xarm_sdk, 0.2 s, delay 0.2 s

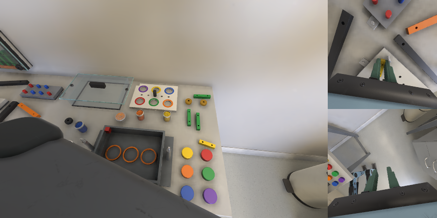R 373 -366 183, 0 0 -100, 0 -100 0, 26. L 246 786 33, 0 0 -100, -67 -74 0, 12. Base. Camera 209 30 431, 55 24 -80, 40 -91 0
right.set_servo_cartesian([372.6, -366.4, 182.7, 180.0, -0.3, 0.0])
right.set_gripper_position(200)
left.set_servo_cartesian([245.5, 786.1, 33.1, 179.9, 0.2, -42.3])
left.set_gripper_position(89)
base.move(0.0, 0.0, 0.0)

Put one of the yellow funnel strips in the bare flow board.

right.set_servo_cartesian([372.7, -366.6, 182.1, 180.0, -0.2, 0.0])
left.set_servo_cartesian([245.4, 785.9, 33.0, 179.9, 0.2, -42.3])
left.set_gripper_position(208)
base.move(0.0, 0.1, 0.0)
